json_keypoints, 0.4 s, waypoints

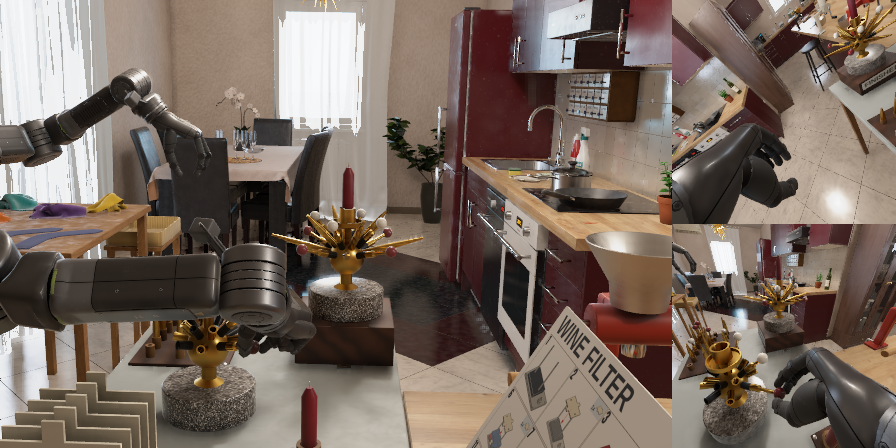R 529 -403 1046, -26 55 -80, 82 56 11, 11, tips 15 32 124, 24 59 125, 6 58 125, -10 42 59, -22 41 54. L 490 332 1183, 9 -2 -100, -98 18 -9, 26, tips 15 -26 125, 21 -67 125, 4 -67 125, -12 -67 122, -28 -70 109. Base. Camera 397 -1275 1391, 26 94 -20, 96 -26 2
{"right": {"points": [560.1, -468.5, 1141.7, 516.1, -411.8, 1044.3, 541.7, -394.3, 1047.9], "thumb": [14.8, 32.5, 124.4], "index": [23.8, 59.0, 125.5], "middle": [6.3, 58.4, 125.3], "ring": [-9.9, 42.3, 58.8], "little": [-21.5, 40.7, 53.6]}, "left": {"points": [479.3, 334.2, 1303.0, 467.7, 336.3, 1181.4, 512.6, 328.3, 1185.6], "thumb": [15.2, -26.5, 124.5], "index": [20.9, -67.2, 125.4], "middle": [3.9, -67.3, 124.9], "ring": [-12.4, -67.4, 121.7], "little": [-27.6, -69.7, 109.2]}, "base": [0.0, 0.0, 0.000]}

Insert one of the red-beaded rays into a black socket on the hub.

{"right": {"points": [558.7, -468.4, 1141.3, 516.8, -410.4, 1043.9, 539.6, -394.9, 1047.3], "thumb": [14.8, 33.5, 124.4], "index": [23.4, 57.2, 125.0], "middle": [6.3, 57.4, 125.3], "ring": [-10.0, 42.3, 58.6], "little": [-21.2, 40.7, 53.8]}, "left": {"points": [479.3, 334.5, 1302.9, 467.9, 336.5, 1181.3, 512.5, 328.5, 1185.5], "thumb": [15.2, -26.5, 124.6], "index": [20.9, -67.1, 124.7], "middle": [3.2, -67.3, 125.4], "ring": [-12.4, -67.3, 121.7], "little": [-27.5, -69.6, 109.2]}, "base": [-0.1, 0.1, 0.000]}
